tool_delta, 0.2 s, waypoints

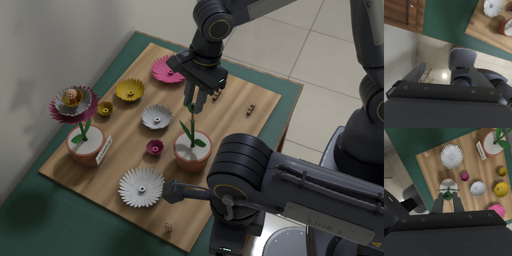R 4 843 690, -17 97 -18, -72 0 70, 22. L 59 722 305, 0 100 0, 23 0 97, 110. Base. Camera 1087, 0 80 59, 100 0 0

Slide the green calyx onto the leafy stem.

R493500526500500500498 L500500500500500500500 B500500500
